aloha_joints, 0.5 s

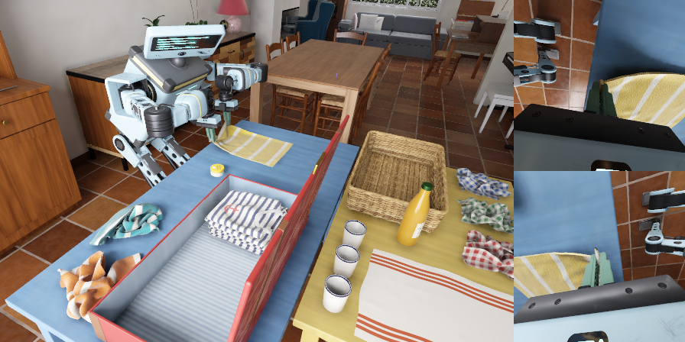R joints 128 35 -91 134 85 -86 8, 381 -95 49, 12 7 -99, -99 0 -12, 4. L joints 124 35 -86 139 84 -91 14, 355 96 51, 13 -7 -99, 99 0 13, 3. Torso joints 287. Base. Camera 1126 -1226 740, -34 77 -54, 90 43 4
[2.162, 0.604, -1.502, 2.424, 1.464, -1.580, 0.239, 0.03, 2.234, 0.611, -1.584, 2.333, 1.491, -1.499, 0.147, 0.04, 0.287, 0.000, 0.000, 0.000]

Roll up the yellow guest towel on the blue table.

[2.123, 0.602, -1.519, 2.436, 1.469, -1.566, 0.249, 0.00, 2.204, 0.606, -1.599, 2.347, 1.504, -1.498, 0.168, 0.00, 0.287, 0.000, 0.000, 0.000]
